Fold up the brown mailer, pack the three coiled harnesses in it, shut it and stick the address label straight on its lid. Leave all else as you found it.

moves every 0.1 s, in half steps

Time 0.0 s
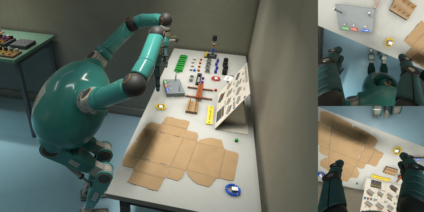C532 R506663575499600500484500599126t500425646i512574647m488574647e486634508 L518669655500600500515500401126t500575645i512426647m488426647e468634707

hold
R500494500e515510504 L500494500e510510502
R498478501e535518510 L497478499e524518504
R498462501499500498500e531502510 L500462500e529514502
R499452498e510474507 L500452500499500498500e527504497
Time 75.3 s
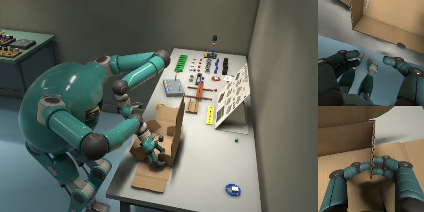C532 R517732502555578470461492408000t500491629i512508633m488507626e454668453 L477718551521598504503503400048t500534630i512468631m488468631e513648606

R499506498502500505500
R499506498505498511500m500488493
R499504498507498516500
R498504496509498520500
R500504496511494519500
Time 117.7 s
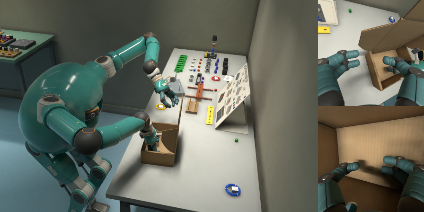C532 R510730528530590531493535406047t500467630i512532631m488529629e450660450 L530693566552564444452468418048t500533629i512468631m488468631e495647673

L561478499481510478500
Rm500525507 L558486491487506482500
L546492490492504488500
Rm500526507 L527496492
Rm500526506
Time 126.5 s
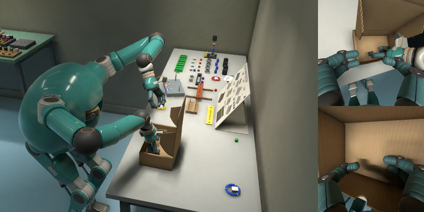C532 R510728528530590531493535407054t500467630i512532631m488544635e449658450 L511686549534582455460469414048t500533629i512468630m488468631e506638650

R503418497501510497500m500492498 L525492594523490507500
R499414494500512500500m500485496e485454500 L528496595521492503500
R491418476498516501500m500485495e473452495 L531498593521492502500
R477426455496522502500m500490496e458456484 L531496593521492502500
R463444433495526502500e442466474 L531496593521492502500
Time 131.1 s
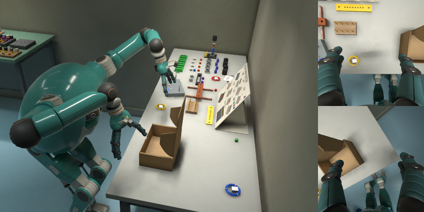C532 R483684478533594492433517428126t500425645i512574647m488574646e407641436 L525683596533594491475499403126t500575645i512426647m488426647e491641674

L501500497 B511483517
B515477523
R503502497 B518472528
Re499494503 B520469531
B521467532
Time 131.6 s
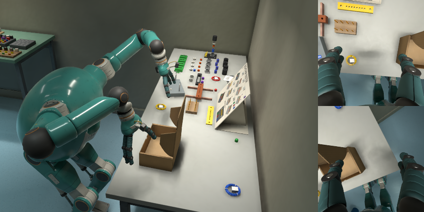C532 R494684472534594494439517422126t500425645i512574647m488574647e423641423 L526683593534594494483499401126t500575645i512426647m488426647e486641667

B521467532
B520470530
B518473528
B514478523
B510484516
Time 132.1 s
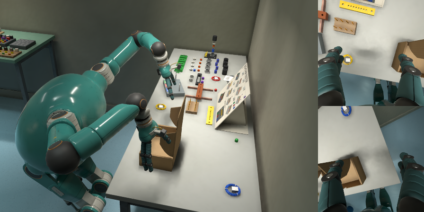C532 R512685465534594499449517416126t500425645i512574647m488574647e444640409 L528683588534594498495500400126t500575645i512426647m488426647e480641658

B506491509
hold
hold
hold
hold
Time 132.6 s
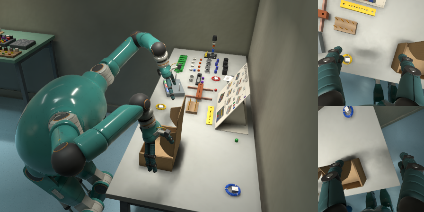C532 R514684464534594499450517415126t500425645i512574647m488574647e447640407 L529683588534594498497499400126t500575645i512426647m488426647e479641657

hold
hold
hold
R527502501497498499500t500503500i500497500m500497500 L491504524501504502500t500497500i500503500m500503500
R557504500495494498500t500511500i500489500m500489500 L483510549500508504500t500488500i500511500m500511500
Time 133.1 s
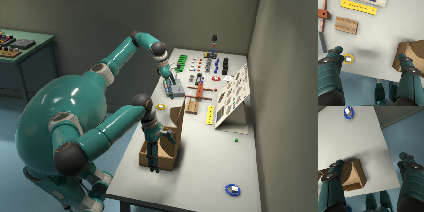C532 R516684464534594499451517415126t500426645i512573647m488573647e448640407 L528683590534594498495500400126t500575645i512427647m488427647e478641658

R581508505493490499500t500512500i500489500m500488500 L478516573501512506500t500487500i500511500m500512500
R596508504492490497500t500511500i500490500m500489500 L474518587502514510500t500489500i500510499m500511500
R605510503492490497500t500508500i500490500m500489500e568498537 L470518593502514510500t500492500i500510499m500511500
R606510502492490497500t500506500i500491500m500496500 L469522591502514510500i500509500m500504500
R606508502491488495500t500505500i500497500m500496500 L473536585502514514500t500495500i500505500m500504500
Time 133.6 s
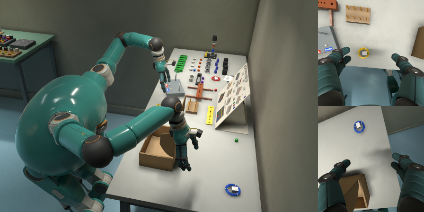C532 R544687465536593495460511409096t500442646i512555647m488556647e466640416 L520689615525597495482500402096t500558646i512445647m488443647e456647670

R608508501491488495500t500504500i500497500m500497500 L478552573504512518500t500500501i500501500m500500499
R606508502491490495500t500498500 L488572547506508524500t500499501i500506500m500507500
R606508502489490496500t500506501i500491500m500490500 L495586522506504528500t500501500i500502500m500502500
R608510501489488496500t500501500i500501500m500500499e561508567 L501580506507502525500t500499499m500502500
R606512502491488495500t500510500i500494500m500493500 L503562501506500519500t500489500i500507501m500508501
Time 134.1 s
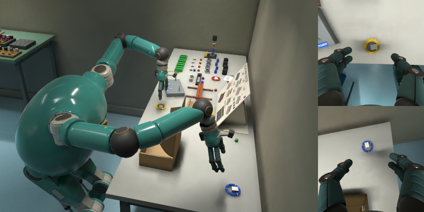C532 R573691466538592492471504404087t500447646i512552647m488550647e484644432 L517709624503600499476500403092t500557646i512448647m488447647e455648670

R600518503491490495500t500499499i500502499m500503500 L500534500t500497500i500499500m500499500
R591536502492490497500 L499510498t500499500m500499500
R564562501494494496500m500504500 L499500498500500500500
R536586501i500502500
R515586500499498498500
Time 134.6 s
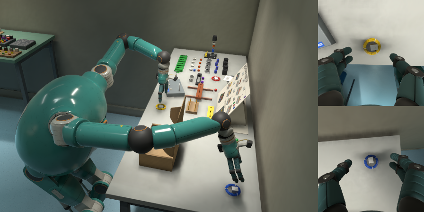C532 R590706466540591490476500403090t500446646i512553647m488552647e496653447 L517712624500600500477500403089t500554646i512448647m488448647e458649670

R504566498
R500536500
hold
hold
R500500500
R498504501 L500502500
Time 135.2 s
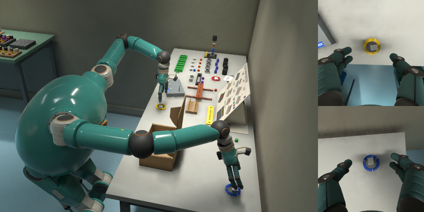C532 R591713466541591490477500403090t500446646i512553647m488553647e496657446 L517711623500600500477500403089t500554646i512448647m488448647e458649670

R496516502 L500516500
R495532502 L497532499
R493544503 L495546498
R494548505 L497552497
R496542502 L497544499
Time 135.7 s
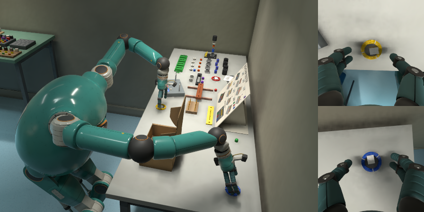C532 R589723467541591490477500403090t500446646i512553647m488553647e496661445 L516722623500600500477500403089t500554646i512447647m488448647e459649670

R498534501 L498534501
R500528500 L500528500
R500528500 L499526498
R500524500 L500522500
R500518500 L500518500
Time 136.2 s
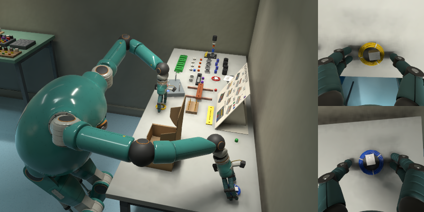C532 R589730467541591490477500403090t500446646i512553647m488553647e496665445 L516729623500600500477500403089t500554646i512447647m488448647e460650669

R501510502 L500510500
hold
hold
hold
R499506498502500499500t500510500i500492500m500491500 L500502500t500492500i500508500m500508500
R499504498t500514500i500488500m500487500 L500500500t500488500i500512500m500512500
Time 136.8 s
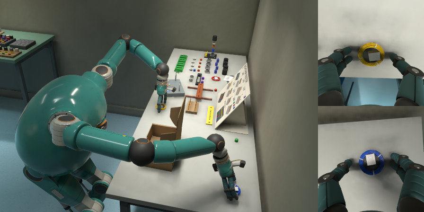C532 R589730467541591489477499403088t500447646i512552647m488553646e496665445 L516729623500600500477500403088t500553646i512448647m488448647e461650669

R500502500t500512500i500488500m500487500 Li500512500
Ri500488500m500487501 L501500502t500492500i500512500m500512500
Ri500488500m500487501 Lt500495500i500512500m500512500
Rt500502500i500489500m500488501 Lt500495500i500511500m500511500
Rt500507500i500495500m500488500 Lt500493500i500505500m500505500
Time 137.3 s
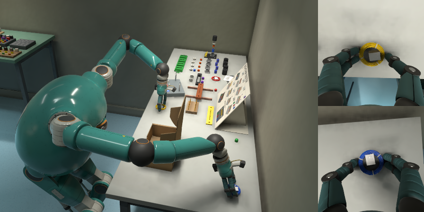C532 R589730467541590490477499403060t500459646i512534647m488539647e496665444 L516729623500600500477500403058t500541646i512466647m488466647e460650669

Rt500503500i500499500m500499500 Lt500493500i500501500m500501500
Rt500504499i500497499m500497499 Lt500495499i500504499m500504499
Rt500508499i500492499m500494499 Lt500492499i500508499m500508499
Rt500512498i500489498m500490499 Lt500489498i500511498m500511498
Lt500489498i500510498m500510498
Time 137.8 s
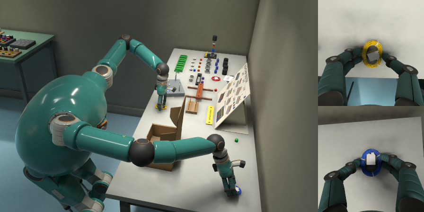C532 R589730467541591490477500403047t500467645i512528646m488534646e496665444 L516729623500600500477500403045t500534645i512472646m488471646e460650669

Rt500509498i500492499m500490499 Lt500490498i500509499m500509499
Rt500506499m500492499 Lt500495499
Rt500502501i500498501m500495500 Lt500499500i500503500m500503500
R501496502t500499501 L500492500m500502501
R500486500 L500484500t500500501i500501501m500501501
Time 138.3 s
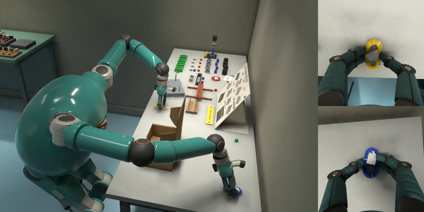C532 R589730467541591490477500403032t500474645i512519645m488527646e496665444 L516729623500600500477500403032t500528644i512479646m488479646e460650669

R500470500 L500472500t500500501m500500501
R498454501m500498500 L500460500i500501500
R498434501t500500501 L500442500
R500420500i500501500m500499500 L500426500
R500412500 L500416500
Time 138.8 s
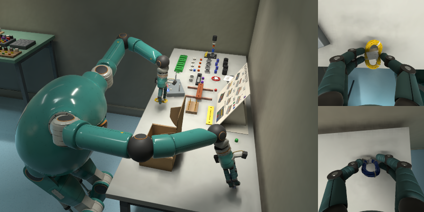C532 R589716467541591490477500403034t500472646i512519646m488527646e495658444 L516715623500600500477500403035t500530646i512478646m488478647e458649670

R498412501i500501501 L500416500
R493414499e492454506 L500418496t500498500
R485414500498496501500 L502418490500502500500i500501500
R460426505497488503500 L504424474501510497500
R434440510495480504500i500499500 L508432455501518493500t500498499
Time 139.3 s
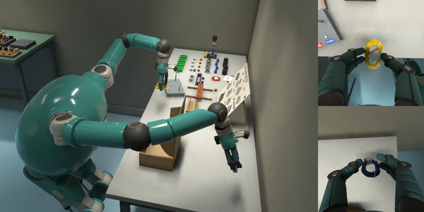C532 R586695468541591491479499402035t500472646i512521647m488527646e492647443 L516695622501600500475500403036t500531646i512478647m488478647e460647669

R414464508492476506500 L510450436501524488500e541484479
R401486510492472506500m500498500 L511470423502530486500
R396500512493470508500 L512484415502532486500
R394502513493470508500 L515494416502532486500
R397502514491470509500 L516496418502532486500
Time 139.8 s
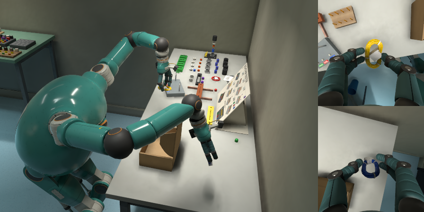C532 R561688470539592494504492400034t500472646i512520647m488527647e478641426 L519685603512599500452506412036t500531646i512477647m488478647e472643662

R397502514491470509500e451488459 L513494417502532486500
R395502515493468508500e450488463 L513494417502532486500
R395502515493468508500e451492465 L513494417500534485500
R395504515493470508500e454492471 L513496417500532485500
R395502515491470509500 L511496418502532486500
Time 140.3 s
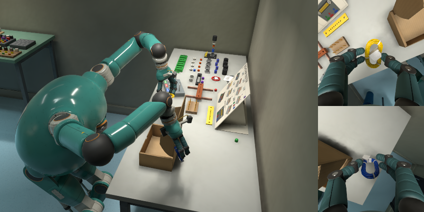C532 R530688474534594497535484408034t500472646i512520647m488527647e465639416 L524684578527596496428517433036t500531646i512477647m488478647e486639651

R396502512491470509500 L510496430503528488500e537484457
R396502512493470510500 L510496445500522489500
R395500515493468508500 L507496466499514494500
R397502516491468509500
R401502523491468515500
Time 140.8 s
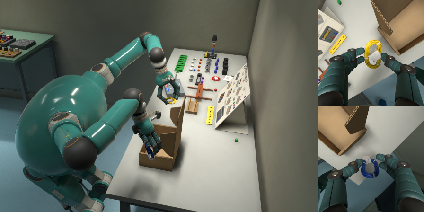C532 R502688478529596498561480424034t500472646i512520647m488527647e454638410 L526683565533594492419524447036t500531646i512477647m488478647e493637643

R406500536491466524500
R430500563490466522500e546468538
R458502587491466513500e576460566
R492508598490464502500e590464582
R518518597494464496500e589480585
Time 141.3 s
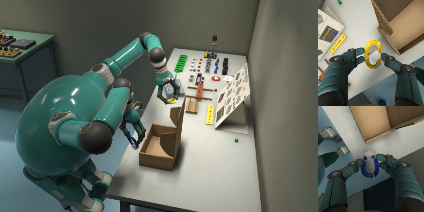C532 R486688493517598497583484446034t500472646i512520647m488527647e467630423 L526683566533594492419524447036t500531646i512477647m488478647e493637643

R545530585495466498500e582500579
R564542568495468502500e573520568
R564542550494472505500
R554534537495478502500
R531522521498486501500
